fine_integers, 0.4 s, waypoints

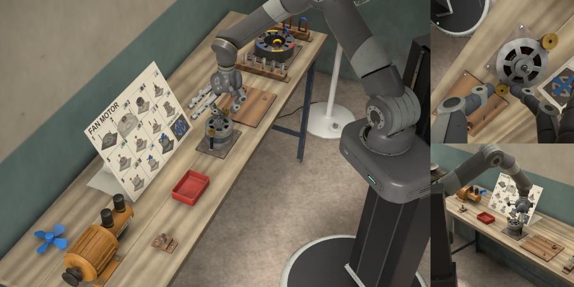R 312 -537 111, 0 0 -100, 97 -23 0, 29, tips 0 -27 176, 30 125 157, 0 24 178, -30 125 157. Base. Camera 1038 910 1442, -31 -66 -68, -90 43 -1
31200,-53728,11126,-24642,-19469,-17,2858,0,-2743,17626,3034,12465,15696,0,2446,17834,-3034,12480,15677,0,0,0

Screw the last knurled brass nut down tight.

31211,-53735,11131,-25807,-17893,-17,648,0,-1704,17337,3034,11965,16096,0,1067,17397,-3034,11979,16128,-13,-2,1
